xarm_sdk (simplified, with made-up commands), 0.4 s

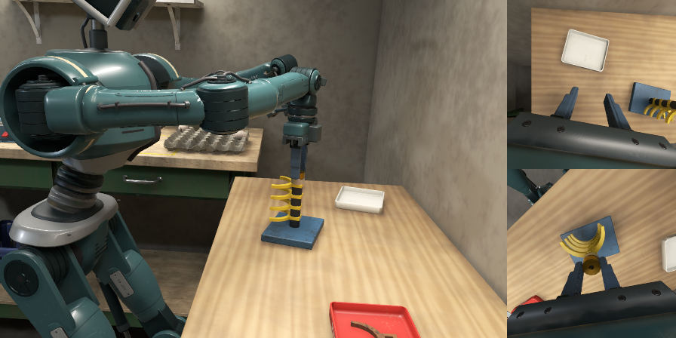R 476 78 157, 1 0 -100, 26 97 0, 30. L 487 340 194, 43 -6 -90, -12 -99 0, 48. Base. Camera 539 -948 441, -16 95 -27, 98 17 4
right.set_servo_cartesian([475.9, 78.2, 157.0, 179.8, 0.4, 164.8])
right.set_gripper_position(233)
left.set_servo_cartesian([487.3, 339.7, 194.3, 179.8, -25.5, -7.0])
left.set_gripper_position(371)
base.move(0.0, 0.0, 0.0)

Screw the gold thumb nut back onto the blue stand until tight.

right.set_servo_cartesian([475.9, 78.1, 156.9, 179.5, -0.1, 114.1])
right.set_gripper_position(2)
base.move(-0.2, -0.1, 0.0)
